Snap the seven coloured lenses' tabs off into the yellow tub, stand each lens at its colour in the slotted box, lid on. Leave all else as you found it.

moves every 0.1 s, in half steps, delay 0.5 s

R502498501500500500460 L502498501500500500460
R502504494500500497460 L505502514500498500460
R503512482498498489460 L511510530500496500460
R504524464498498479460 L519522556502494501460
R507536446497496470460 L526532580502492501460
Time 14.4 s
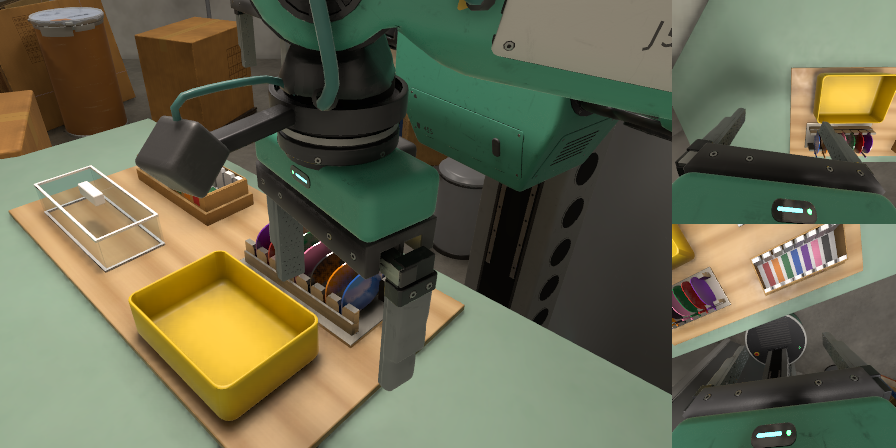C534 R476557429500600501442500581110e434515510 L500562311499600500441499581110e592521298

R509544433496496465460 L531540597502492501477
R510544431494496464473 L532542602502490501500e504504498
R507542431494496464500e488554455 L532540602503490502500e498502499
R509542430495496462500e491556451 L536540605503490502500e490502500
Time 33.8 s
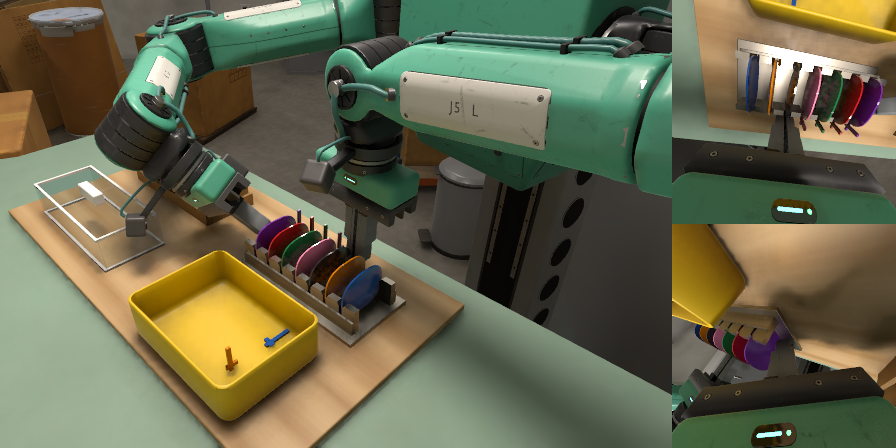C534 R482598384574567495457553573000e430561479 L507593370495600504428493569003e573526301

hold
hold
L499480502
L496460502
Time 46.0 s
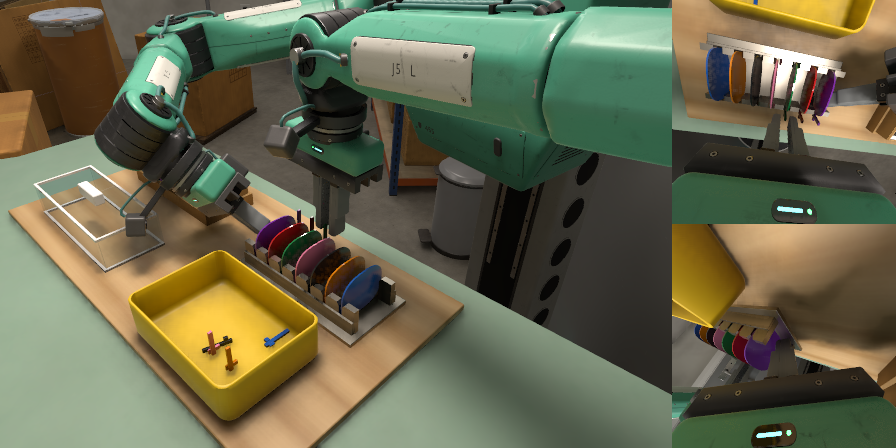C534 R482598384574567495457553573000e430561479 L498590378496600504428495569012e559524307

hold
hold
hold
hold
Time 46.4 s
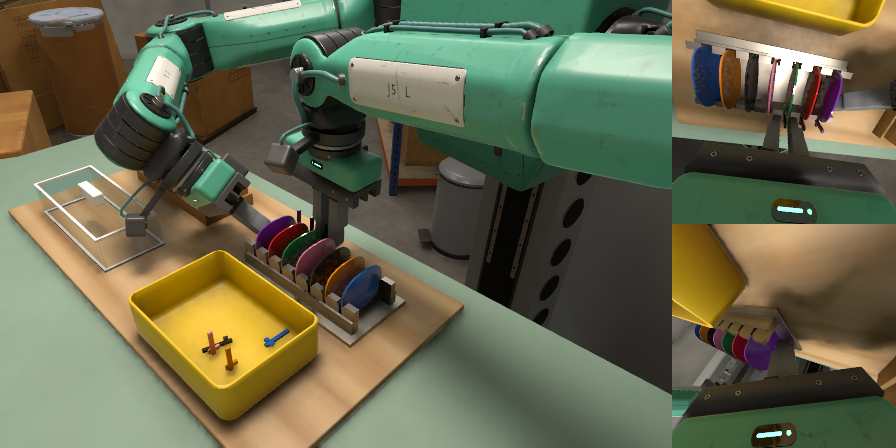C534 R482598384574567495457553573000e430561479 L498593378496600504428495569012e558525307

L504500498
L508500496
L513500492
L519500487
L523500482
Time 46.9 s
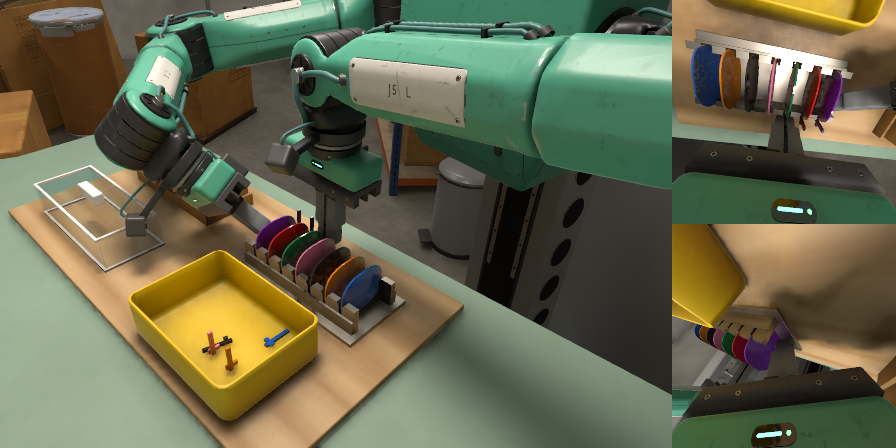C534 R482598384574567495457553573000e430561479 L498593378496600504428495569003e559525306

L527500480
L509498491
L500500500
hold
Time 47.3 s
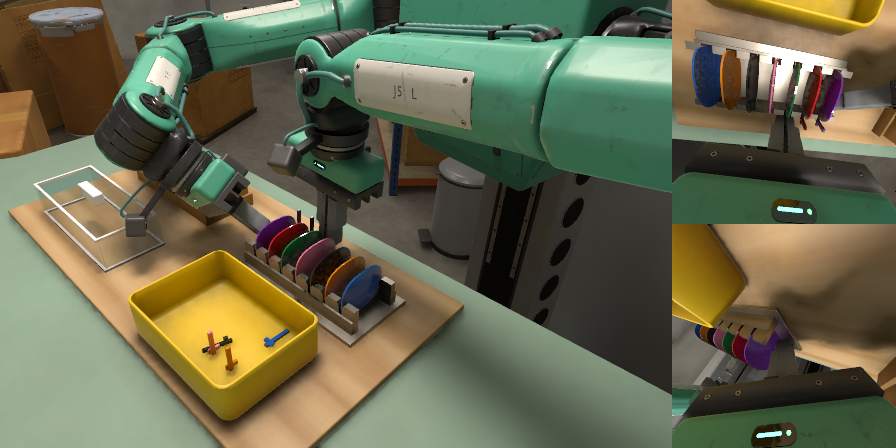C534 R482598384574567494457553573000e430561479 L498593378494600505428492569003e561525305

hold
L499482502e503486502
L497464500e504478505
L487450493e508474503
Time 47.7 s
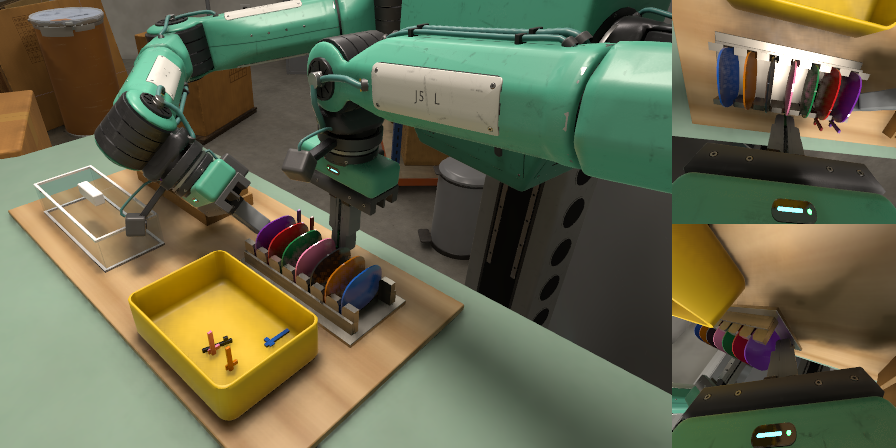C534 R482598384574567495457553573000e430561479 L502593375496600504428495569003e564525304

L477452484
L457466464
L438486446
L425498433
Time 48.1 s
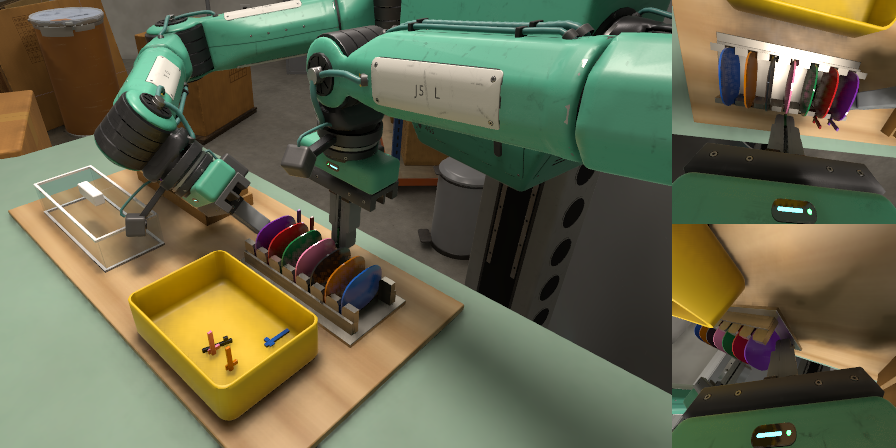C534 R482598384574567495457553573000e430561479 L502589375496600504428495569003e564523304

L420502433e481510506
L420502433e477508508
L420500433e470510511
L423504432e467514511
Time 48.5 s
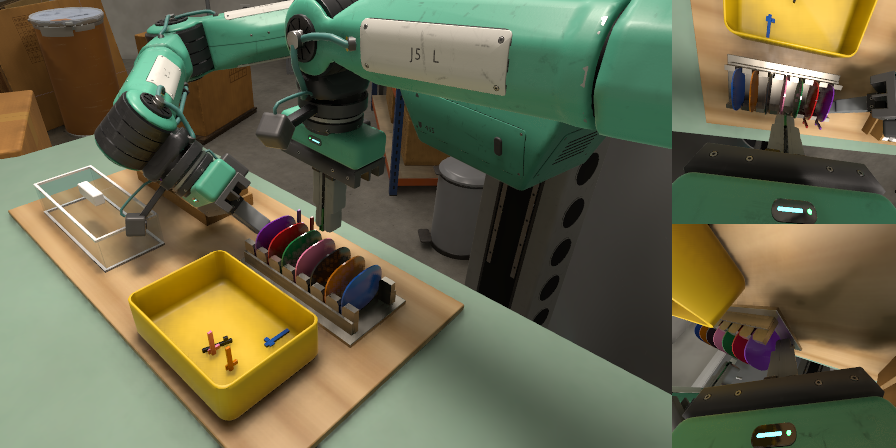C534 R482598384574568495457553573000e430561479 L494582368496600504428495569003e565521305

L428512439e467518511
L447534454e471522509
L465554473
L484556488
